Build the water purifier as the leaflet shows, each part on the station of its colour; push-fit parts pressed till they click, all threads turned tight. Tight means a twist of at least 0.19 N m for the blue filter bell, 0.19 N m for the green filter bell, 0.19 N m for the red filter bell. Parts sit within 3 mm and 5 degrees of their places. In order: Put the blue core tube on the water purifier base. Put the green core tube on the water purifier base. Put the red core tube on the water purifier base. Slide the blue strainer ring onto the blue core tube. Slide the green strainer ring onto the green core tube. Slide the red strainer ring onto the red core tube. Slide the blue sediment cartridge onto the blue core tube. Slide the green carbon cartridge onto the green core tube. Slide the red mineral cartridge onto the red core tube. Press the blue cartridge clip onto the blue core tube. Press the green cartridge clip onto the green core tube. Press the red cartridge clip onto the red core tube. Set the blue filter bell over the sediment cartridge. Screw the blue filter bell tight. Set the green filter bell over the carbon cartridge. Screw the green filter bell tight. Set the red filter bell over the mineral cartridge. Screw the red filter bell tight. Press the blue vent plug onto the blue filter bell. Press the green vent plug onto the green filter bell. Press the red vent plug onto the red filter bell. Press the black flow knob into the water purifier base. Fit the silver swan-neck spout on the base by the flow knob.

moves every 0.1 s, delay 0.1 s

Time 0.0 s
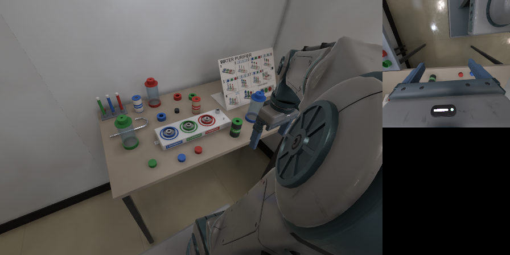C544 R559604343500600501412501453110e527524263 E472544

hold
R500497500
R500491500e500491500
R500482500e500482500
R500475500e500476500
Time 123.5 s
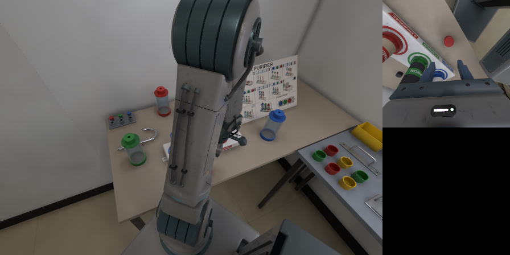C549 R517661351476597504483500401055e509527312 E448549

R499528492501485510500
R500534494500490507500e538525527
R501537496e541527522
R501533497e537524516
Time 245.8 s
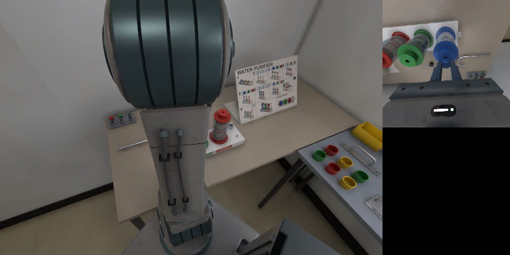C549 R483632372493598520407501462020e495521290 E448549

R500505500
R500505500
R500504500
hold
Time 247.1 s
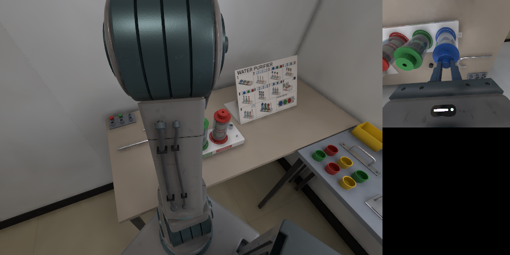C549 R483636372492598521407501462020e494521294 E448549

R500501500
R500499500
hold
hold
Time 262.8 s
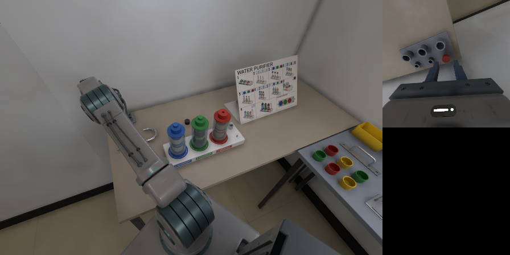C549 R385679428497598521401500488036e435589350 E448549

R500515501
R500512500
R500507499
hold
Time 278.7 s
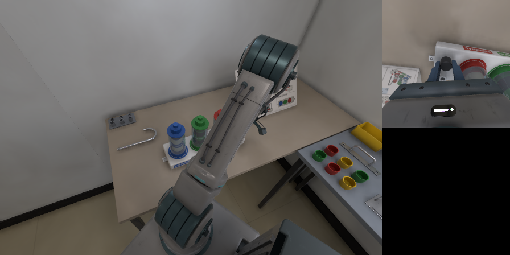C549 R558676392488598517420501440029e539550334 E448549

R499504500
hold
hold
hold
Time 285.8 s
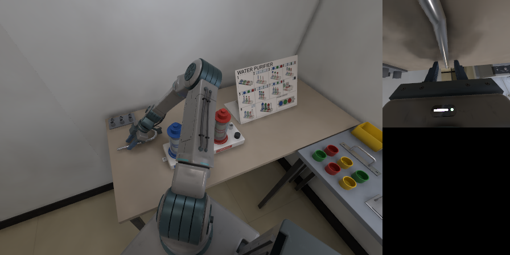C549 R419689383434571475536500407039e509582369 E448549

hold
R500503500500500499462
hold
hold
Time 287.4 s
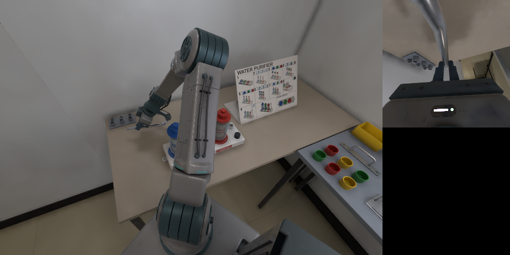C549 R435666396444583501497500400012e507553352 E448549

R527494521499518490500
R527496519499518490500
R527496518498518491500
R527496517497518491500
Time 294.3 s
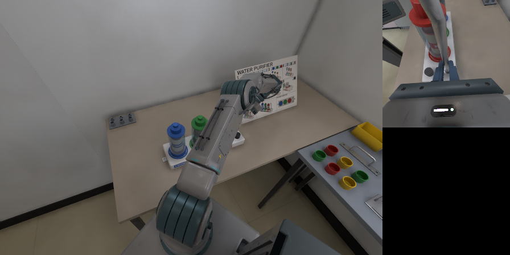C549 R553662406429564470461499592012e538593363 E448549

R500506500
R500505500
hold
hold
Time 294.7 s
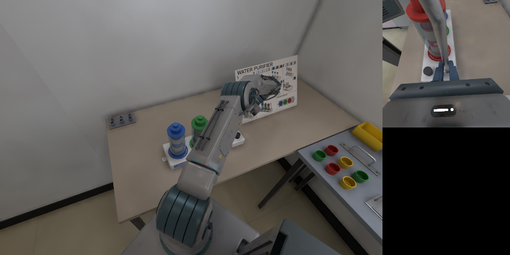C549 R553664406429564470461499592012e538594364 E448549

hold
R500504500
R499508500
R499510500
R500509500
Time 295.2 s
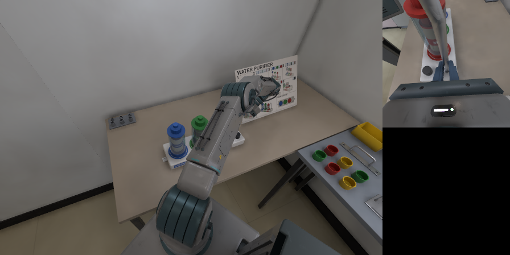C549 R552666406429564470461499592012e539595364 E448549

R500510500501500500500
R500513500
hold
hold
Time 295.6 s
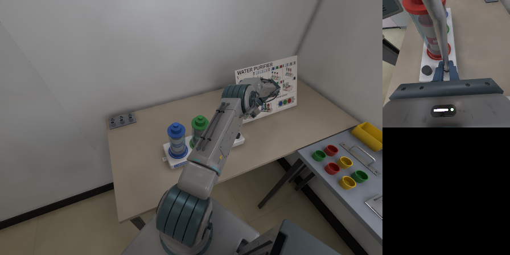C549 R553667407428563470460498592012e540597365 E448549

R500505501
R500499501
R500497501
hold
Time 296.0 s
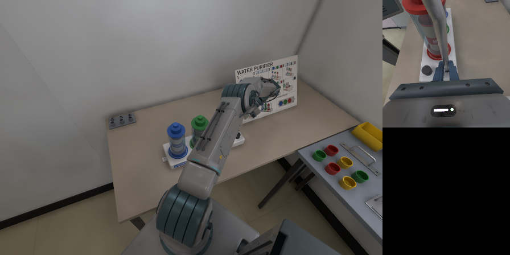C549 R552667406429564470461499592012e539597364 E448549

hold
R500497501500500499516
hold
hold
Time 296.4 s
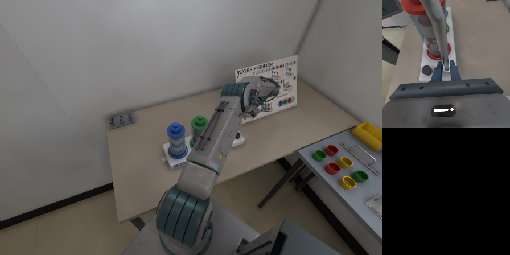C549 R552667406430565470461499592028e539596364 E448549

hold
R505496501
R512489505
R516485507500500501540
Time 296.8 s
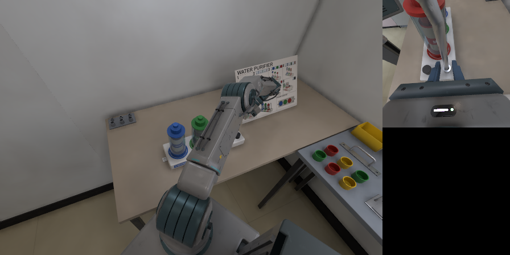C549 R554665407430565470461499592028e539596364 E448549

R514488506500500501540
R509492504500500501540e517510492
R505495503499499501513e523510486
R508492503500500500500e528510485
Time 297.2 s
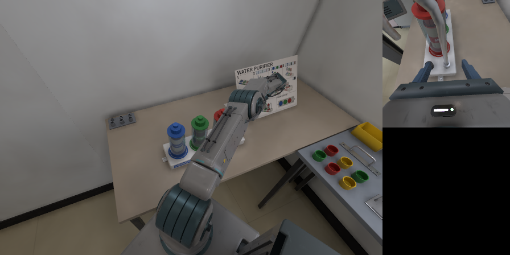C549 R559661409429564470460499592080e545601361 E448549

R509492503e519508487
R505495502501501499500e508502494
hold
hold
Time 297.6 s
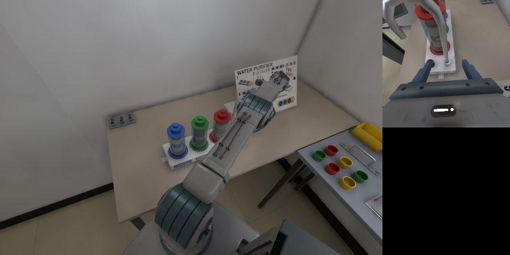C549 R562659410430565471461499592080e553604357 E448549

hold
hold
hold
hold
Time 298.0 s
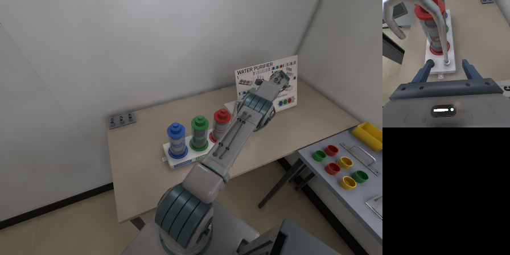C549 R561659410429565471461499592080e553604357 E448549

hold
hold
hold
hold
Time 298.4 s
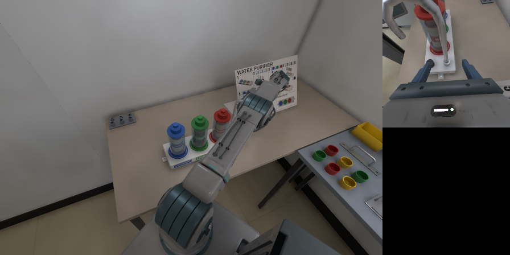C549 R561659410429565471461499592080e553604357 E448549

done
